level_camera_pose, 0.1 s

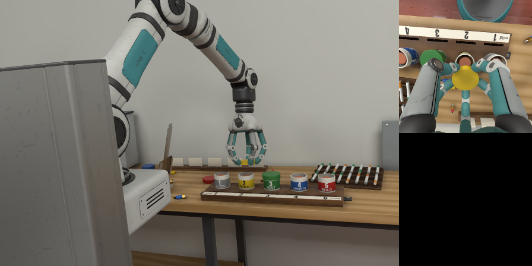R 118 327 1218, -6 98 -18, -33 15 93, 49, tips 0 -31 146, 30 -10 146, 19 26 146, -19 27 146, -31 -9 146. Base. Camera 427, -2 18 98, 100 9 0
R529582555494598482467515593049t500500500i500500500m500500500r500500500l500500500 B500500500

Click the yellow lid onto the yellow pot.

R529583550495598480464517592034t500514493i480505491m486483491r514482490l520507490
